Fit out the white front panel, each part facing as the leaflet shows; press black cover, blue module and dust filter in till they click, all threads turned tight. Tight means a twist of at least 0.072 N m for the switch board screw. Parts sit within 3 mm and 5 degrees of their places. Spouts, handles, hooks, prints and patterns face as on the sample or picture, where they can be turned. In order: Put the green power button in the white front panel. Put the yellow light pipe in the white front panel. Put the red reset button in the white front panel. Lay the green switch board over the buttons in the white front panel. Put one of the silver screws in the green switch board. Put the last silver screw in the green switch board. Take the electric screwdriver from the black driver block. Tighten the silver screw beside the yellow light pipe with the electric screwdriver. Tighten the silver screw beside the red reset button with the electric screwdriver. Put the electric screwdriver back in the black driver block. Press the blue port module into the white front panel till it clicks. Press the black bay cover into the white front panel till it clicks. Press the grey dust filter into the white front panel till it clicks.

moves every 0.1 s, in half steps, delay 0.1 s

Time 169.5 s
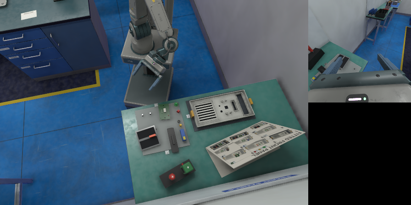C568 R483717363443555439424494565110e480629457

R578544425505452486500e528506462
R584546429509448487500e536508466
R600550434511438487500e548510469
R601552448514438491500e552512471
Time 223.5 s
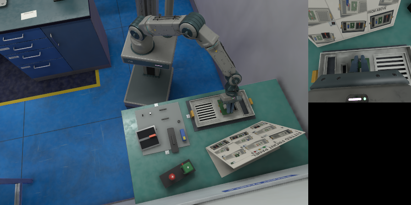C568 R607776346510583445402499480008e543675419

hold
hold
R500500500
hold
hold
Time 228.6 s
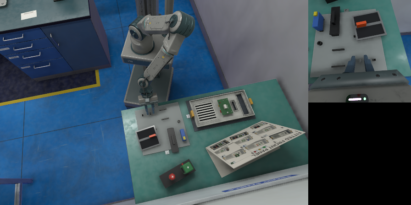C568 R489782348510584447402499481026e528665412

hold
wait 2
R498510500
R496518500500498498500
R496518500
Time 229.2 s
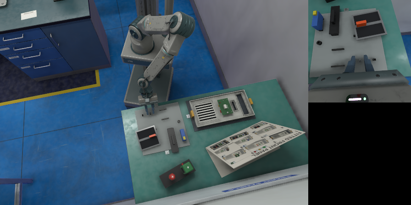C568 R488784349510584447402500481026e529666410

R498510500
R500506502
R502504500
hold
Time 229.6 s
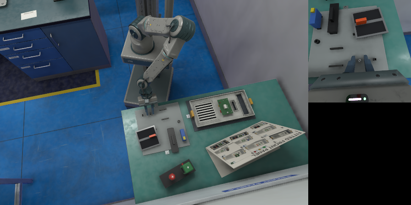C568 R488786349511584447402500480026e529668409

hold
R500500502500500500481
hold
hold
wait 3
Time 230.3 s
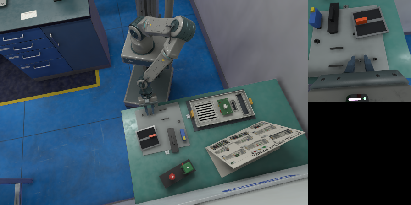C568 R488786349511584447402500480017e529668409

hold
R500500500500500500497
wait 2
R500480500
R502456500
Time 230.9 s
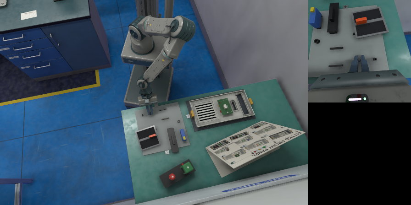C568 R488785349511584447402500480008e529667410

R508422502
R522406505e455408583
R555418509e465420594
R587444515500500502500e483444589
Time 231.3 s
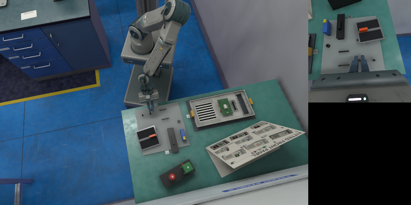C568 R494768350511584447402500480008e521651425

R609470516e502468572
R617486517
R617494517
R617496519
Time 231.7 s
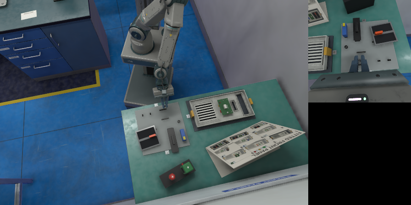C568 R517764353510584447402499480008e522646438

R617494517
R617494517
R615496517
R615498517
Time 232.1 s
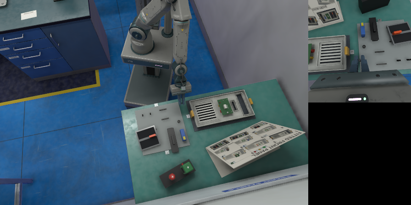C568 R541763357510584447402499480008e522645441

R615498517
R615500517500500498500
R617502519
R619502519
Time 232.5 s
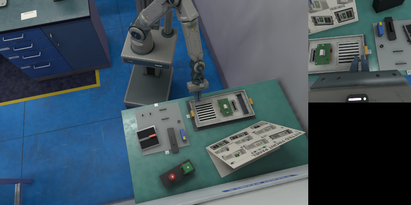C568 R565763360510584446402499480008e525647438

R617502519
R615504519
R615506519
R611514518
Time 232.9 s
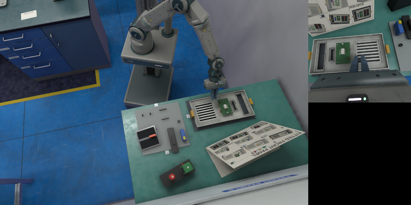C568 R589764364510584446402499480008e533654435

R589532513
R561550508
R528554504
R508546502
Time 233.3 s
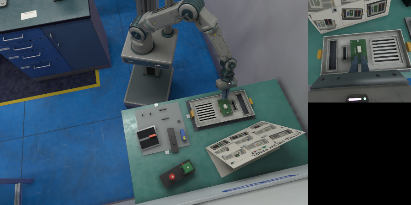C568 R603773367510584446402499480008e543664434

R500530498
R498516498
hold
hold
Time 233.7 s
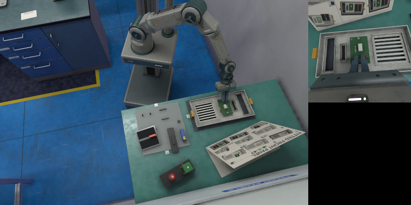C568 R603778366510584446402499480008e545667434

hold
R500500500
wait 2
R498502500502500500500
R498506500e502502502
R498506500
R500506502
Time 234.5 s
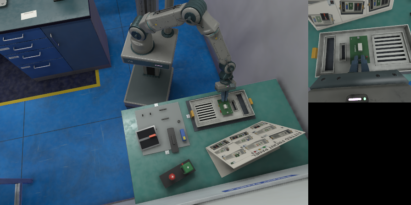C568 R603778366510584447402499480008e545667434

R498506500
R498506500
R500506500
R500504500
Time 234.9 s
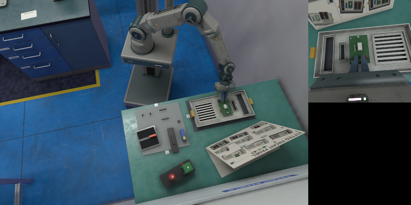C568 R603780367510584447402499480008e546668434

hold
R500500500
hold
R498500498
R498500498500500500507
hold
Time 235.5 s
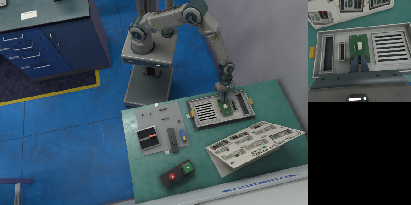C568 R603780367510584447402499480009e546668434

hold
hold
R500496502
R500480500
R500458500
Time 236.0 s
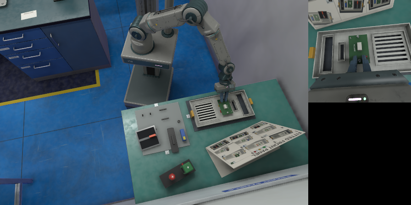C568 R602780366510584447402499480015e545667434

R494426494498496498500
R483406485496494498500
R460414460496492498500
R438440438496492498540
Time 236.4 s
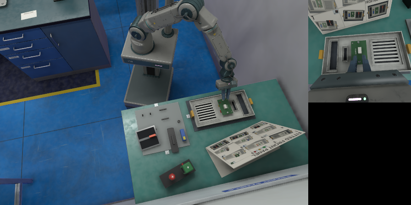C568 R600764364512583446403500477015e535657433

R423466422494492498540
R417480419494492498536
R417488419496492498500
R417488417496494498500
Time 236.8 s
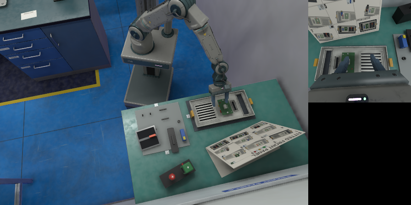C568 R585757349517581444404500471066e525652427

R417488417496494498500
R417488419494492498500
R417490417494492498500
R417492417494492498500
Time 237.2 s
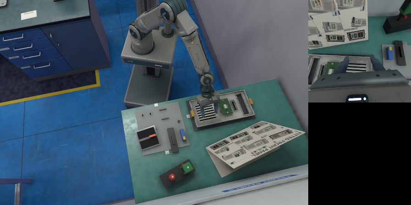C568 R568755331521579442406500466066e514651418

R417494417496492498500
R415494417496492498500
R415494417494492498500
R415496417494492498500
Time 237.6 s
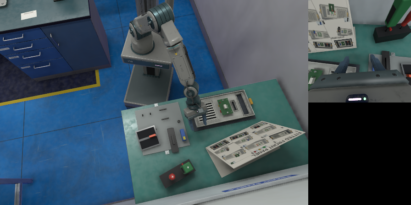C568 R551754314525577441408500461066e498653405

R417498417494492498500
R413498415494492496500
R415498415494492496500
R423496412494492496500
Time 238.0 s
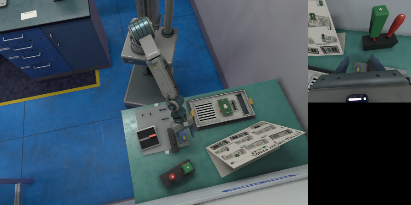C568 R535754297530574440411500455066e476661393

R451496413496494498500e419572449
R481498419496494498500e451576453
R510500437e480568459
R515500455e498552470
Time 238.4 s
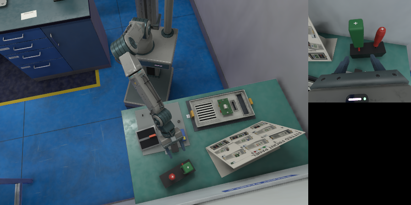C568 R527754280534572440413500451066e463677383

R514498473e509528483
R511498487e508514492
hold
hold
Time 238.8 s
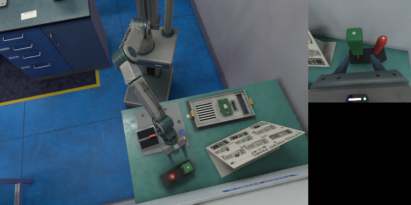C568 R530753275535572439413500451066e464681380

hold
hold
hold
R509500489500502498500
R523498475498504498500
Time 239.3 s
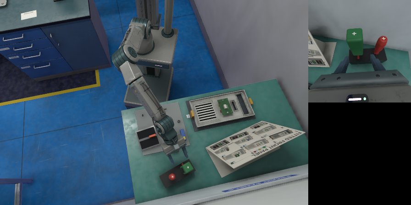C568 R530753275535571439413500451066e465681380

R536500458498504498500
R537498450
R529500452
R520500461
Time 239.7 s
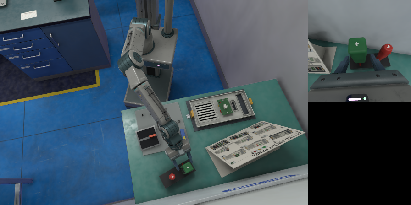C568 R537753266534571438412501453066e473691375

R511500475500502500500
R505498486
hold
hold
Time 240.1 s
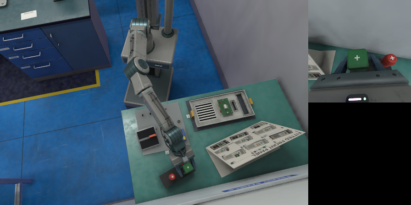C568 R539753261534571438412501453066e476696373

hold
R500500500500500500464
hold
R502500502
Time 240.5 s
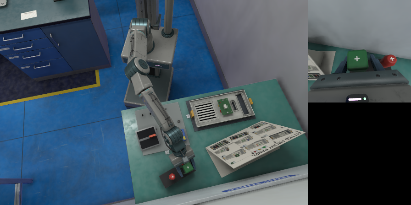C568 R539753261534571438412501453041e476696373

hold
hold
hold
R500480500
R500458500
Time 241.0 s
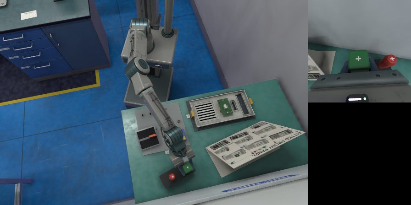C568 R539753261534571438412501453042e476696374

R500418502
R500394508
R516392527500496500500
R533410550500492500500e487442525
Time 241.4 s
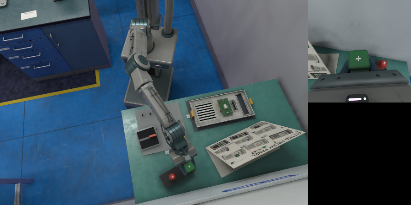C568 R540734263534571438412501452042e477688376

R550442573500492500500
R559472589500492500500
R566490598500492500500
R568494602500492500500
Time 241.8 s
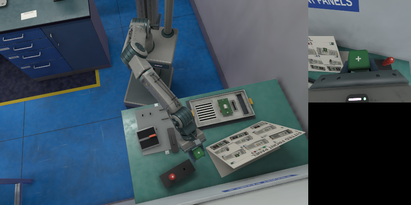C568 R552727280537571440415501448042e475673384

R566494602500494502500
R566494600502494502500
R566494600502492500500
R566496598500492500500
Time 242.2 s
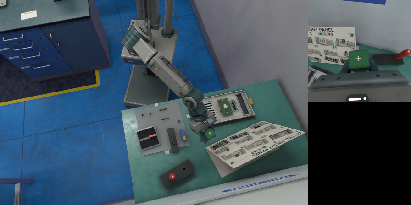C568 R565726301540571442417500444042e479661394

R566496600500494500500
R566498600500494500500
R566500600500494500500
R566500600500492500500
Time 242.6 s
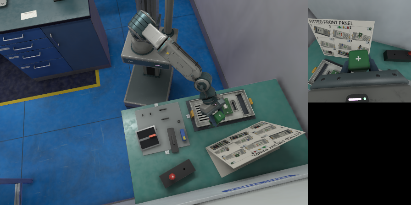C568 R578726321542571444420500440042e487652404

R568500600
R566502600502494500500
R566504600502494500500
R566504600500492500500
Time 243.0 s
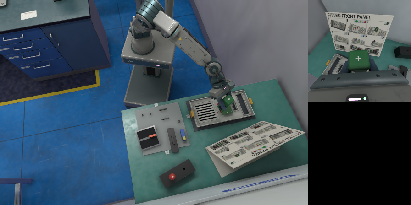C568 R592727342545571446423501437042e496647413

R566506602500492500500
R562512597500494500500
R548530575500494500500
R533544550
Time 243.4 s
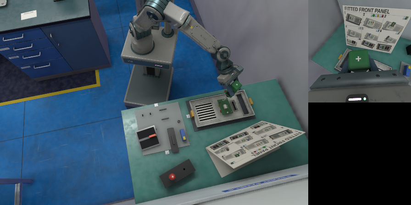C568 R604730361547571448426500433042e504645420

R515548525
R502540508
R498524500
R498510500
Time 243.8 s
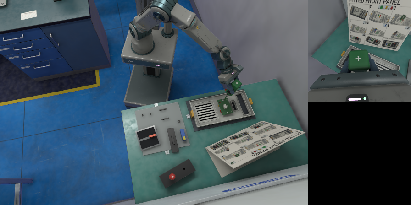C568 R606739364548571448426500432042e509647420

hold
hold
hold
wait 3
R500502504500498500500
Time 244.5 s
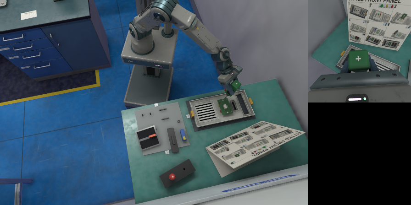C568 R606739364548571448426500432042e509647420

R500506506
R500508506
R500506502
R498506500
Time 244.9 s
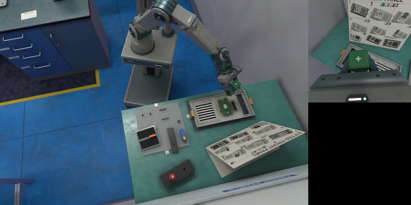C568 R607741365548571449427500432042e510648420

R498504500
hold
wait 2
R502506498
R504512498
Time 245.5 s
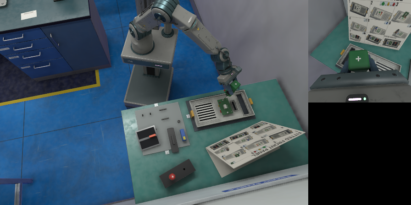C568 R606741365548571449427500432042e510648419

hold
R504514496
hold
R504514496
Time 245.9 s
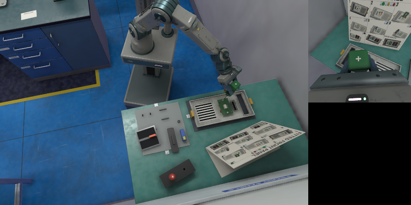C568 R606741365548571449427500432042e511648419

hold
hold
R504514496
hold
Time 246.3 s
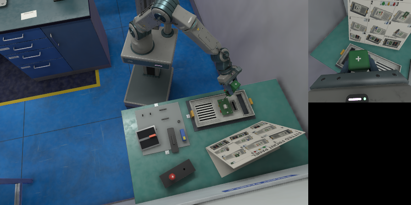C568 R606741365548572449427500432042e511648419

hold
R504514496
hold
hold
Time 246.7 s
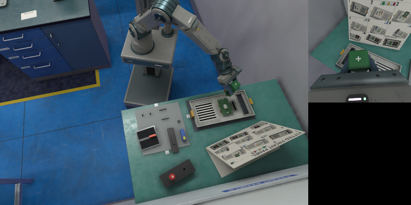C568 R606742365548572449427500432042e511648419

hold
R504514496
hold
hold
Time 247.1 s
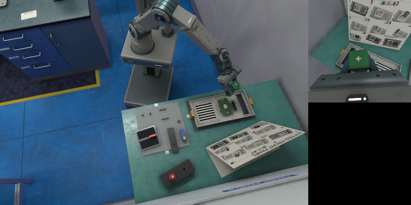C568 R606742365548572449427500432042e511648419

hold
hold
R504514498
hold
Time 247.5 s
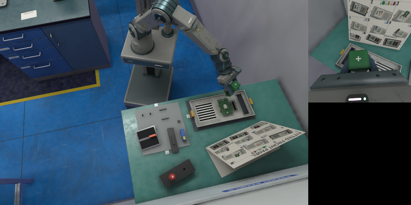C568 R606742365548572449427500432042e511648419

hold
hold
hold
hold
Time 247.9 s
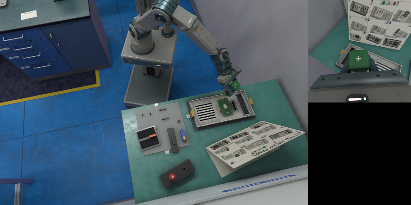C568 R606742365548571449427500432042e511648419

R504512496
hold
hold
hold
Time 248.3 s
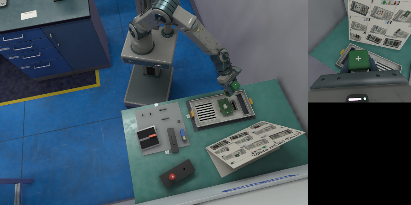C568 R606742365548572449428500431042e511649419

hold
hold
hold
hold
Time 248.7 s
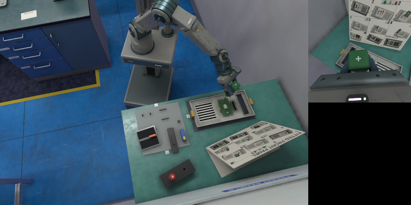C568 R606742365549572450428500430042e511649419

R504512498
hold
hold
hold
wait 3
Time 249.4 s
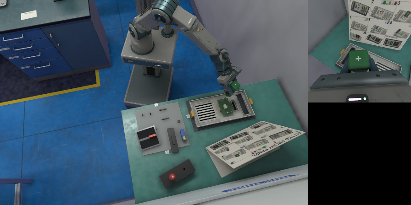C568 R606742365548571449428500431042e511649419

R502494496
R504474494e488496497
R506446474
R505420450
R508450423
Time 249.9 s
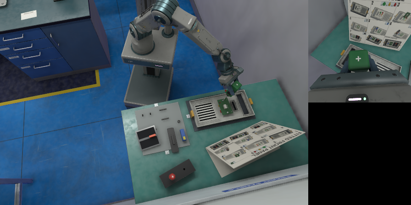C568 R608736361548571449427500432042e507648417

R516490405500502500500
R513520421
R507530455
R501528484
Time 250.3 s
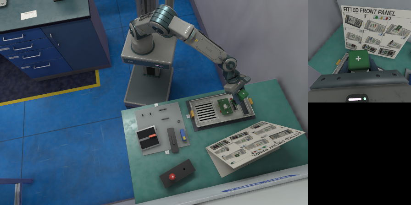C568 R610735345547572449426500432042e509656407

R500522496
R500512502
R500504504
hold
